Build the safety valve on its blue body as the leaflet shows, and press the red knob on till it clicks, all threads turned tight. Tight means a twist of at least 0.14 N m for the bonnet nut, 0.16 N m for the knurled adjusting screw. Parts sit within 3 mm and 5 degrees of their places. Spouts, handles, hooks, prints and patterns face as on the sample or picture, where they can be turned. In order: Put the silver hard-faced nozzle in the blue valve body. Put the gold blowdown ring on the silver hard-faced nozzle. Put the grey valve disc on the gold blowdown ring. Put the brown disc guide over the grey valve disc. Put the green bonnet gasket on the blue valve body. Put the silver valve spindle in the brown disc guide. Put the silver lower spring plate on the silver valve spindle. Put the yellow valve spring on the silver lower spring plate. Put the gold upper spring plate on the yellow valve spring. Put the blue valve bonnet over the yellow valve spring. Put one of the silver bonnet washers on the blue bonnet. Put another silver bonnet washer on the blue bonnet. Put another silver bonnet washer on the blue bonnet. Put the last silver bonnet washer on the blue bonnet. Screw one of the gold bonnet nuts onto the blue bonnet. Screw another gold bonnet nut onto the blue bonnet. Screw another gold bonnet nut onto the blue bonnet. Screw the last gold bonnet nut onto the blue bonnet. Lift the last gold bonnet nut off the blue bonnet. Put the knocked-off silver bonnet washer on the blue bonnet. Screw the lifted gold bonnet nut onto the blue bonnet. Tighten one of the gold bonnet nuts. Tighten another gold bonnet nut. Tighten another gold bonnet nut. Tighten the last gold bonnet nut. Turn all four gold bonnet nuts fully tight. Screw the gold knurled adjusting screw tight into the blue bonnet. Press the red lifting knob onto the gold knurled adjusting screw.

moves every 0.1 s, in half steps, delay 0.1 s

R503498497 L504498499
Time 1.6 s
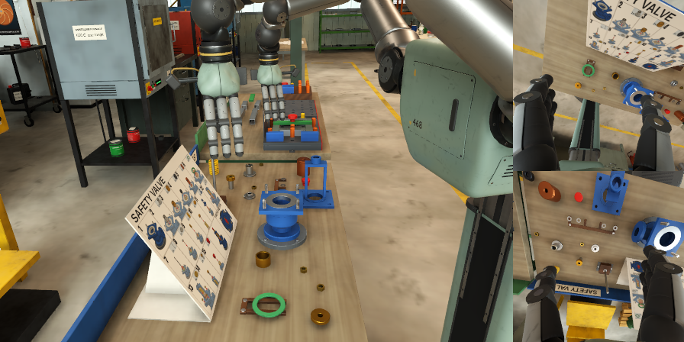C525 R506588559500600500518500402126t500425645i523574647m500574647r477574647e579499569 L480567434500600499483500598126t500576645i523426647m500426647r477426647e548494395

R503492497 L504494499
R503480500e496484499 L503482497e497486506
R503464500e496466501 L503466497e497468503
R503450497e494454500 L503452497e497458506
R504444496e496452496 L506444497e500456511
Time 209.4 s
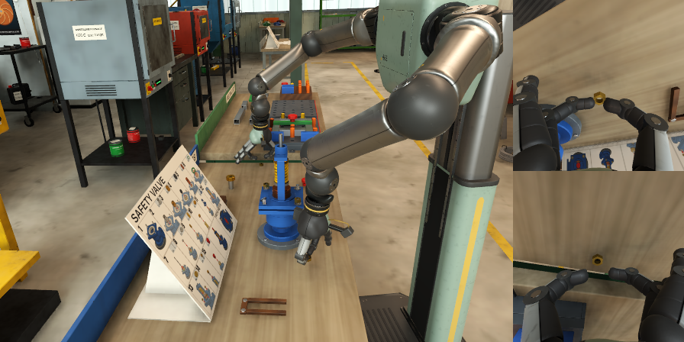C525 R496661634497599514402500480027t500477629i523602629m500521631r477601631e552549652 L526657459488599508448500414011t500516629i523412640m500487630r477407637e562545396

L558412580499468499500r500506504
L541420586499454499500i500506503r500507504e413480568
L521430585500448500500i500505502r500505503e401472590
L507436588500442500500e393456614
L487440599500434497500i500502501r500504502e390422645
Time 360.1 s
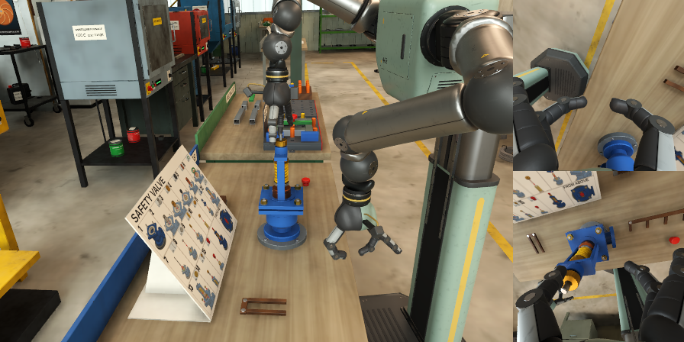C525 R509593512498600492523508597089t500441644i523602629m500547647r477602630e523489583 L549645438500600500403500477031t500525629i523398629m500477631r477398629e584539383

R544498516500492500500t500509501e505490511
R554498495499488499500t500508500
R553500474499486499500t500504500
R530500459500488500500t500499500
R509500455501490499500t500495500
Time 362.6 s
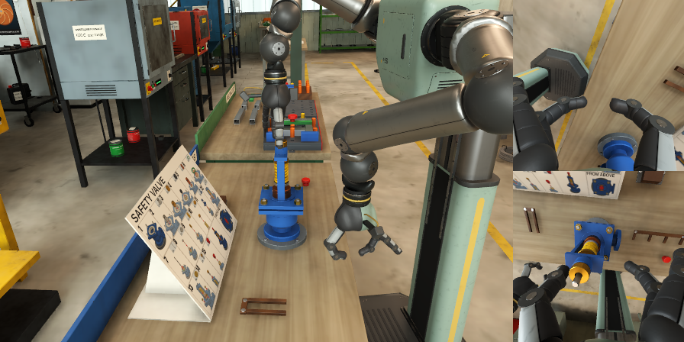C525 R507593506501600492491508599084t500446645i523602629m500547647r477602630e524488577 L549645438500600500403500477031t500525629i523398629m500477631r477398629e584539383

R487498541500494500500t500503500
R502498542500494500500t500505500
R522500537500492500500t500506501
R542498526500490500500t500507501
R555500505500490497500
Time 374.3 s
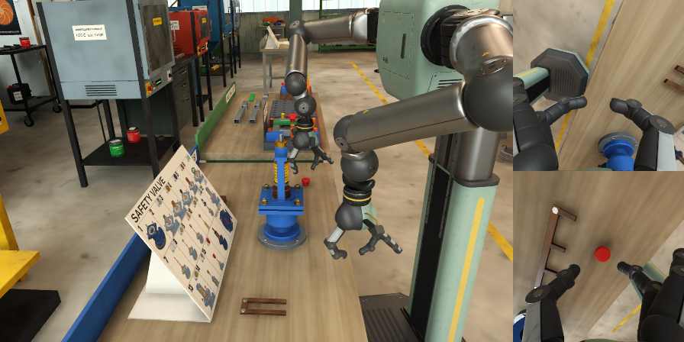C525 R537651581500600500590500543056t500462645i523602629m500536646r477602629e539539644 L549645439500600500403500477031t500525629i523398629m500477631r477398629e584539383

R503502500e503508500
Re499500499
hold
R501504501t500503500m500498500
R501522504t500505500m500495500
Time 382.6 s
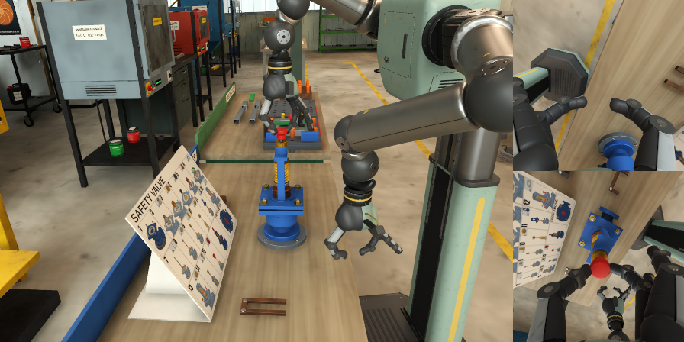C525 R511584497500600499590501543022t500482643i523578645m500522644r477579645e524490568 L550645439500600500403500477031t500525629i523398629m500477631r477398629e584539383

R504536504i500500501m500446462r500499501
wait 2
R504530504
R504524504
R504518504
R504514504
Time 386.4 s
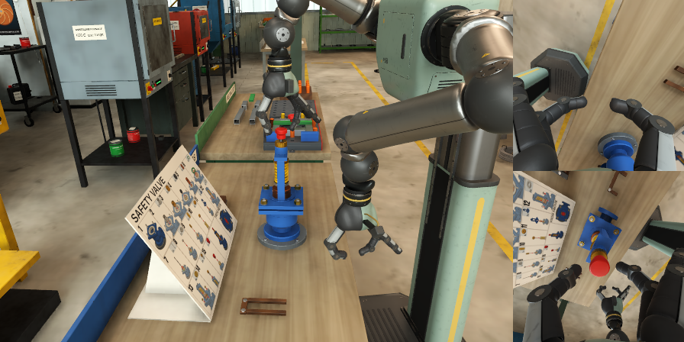C525 R511583498500600500590500543052t500465645i523602629m500534646r477601631e525489568 L549645438500600500403500477031t500525629i523398629m500477631r477398629e584539383

R462458562
R445466587r500501499e513466560
R433474601e517464564
R435486599e510482560
R439496592
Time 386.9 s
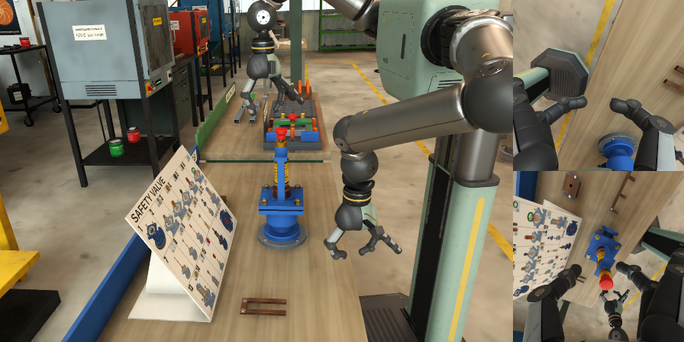C525 R499573515500600499590500543052t500465645i523602629m500534646r477602629e528481582 L549645439500600500403500477031t500525629i523398629m500477631r477398629e584539383

R454504573
R469508549
R487508527
R497504511
hold
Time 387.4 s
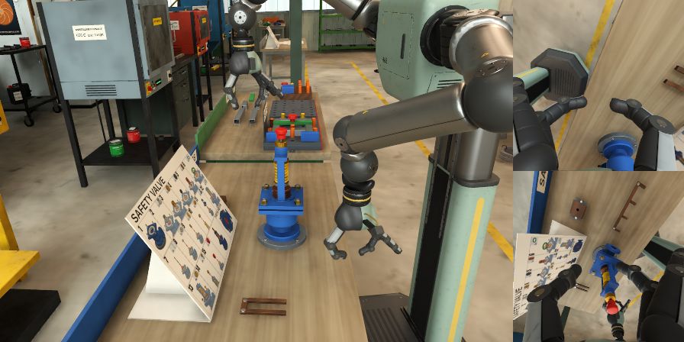C525 R488574532501600499590500543052t500465645i523602629m500534646r477602629e528482593 L549645439500600500403500477031t500525629i523398629m500477631r477398629e584539383

hold
hold
hold
hold
hold
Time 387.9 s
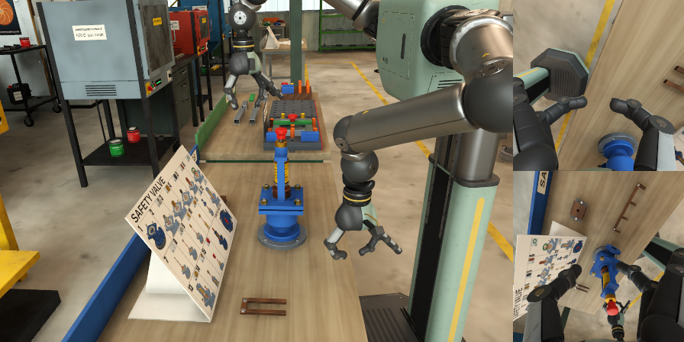C525 R488575532500600499590500543052t500465645i523602629m500534646r477602629e528482593 L549645438500600500403500477031t500525629i523398629m500477631r477398629e584539383

R503498503
hold
hold
hold
hold
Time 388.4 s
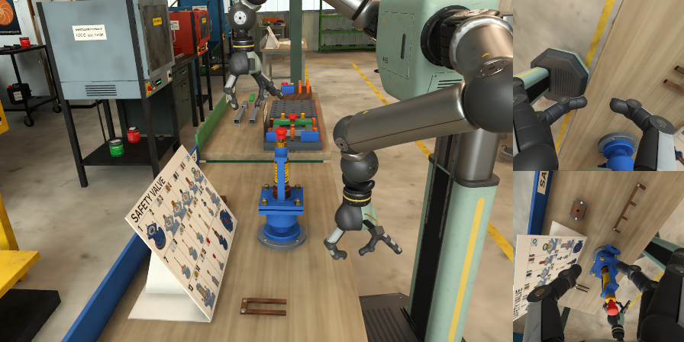C525 R488575532500600499590500543052t500465645i523602629m500534646r477602629e528482593 L549645438500600500403500477031t500525629i523398629m500477631r477398629e584539383

done
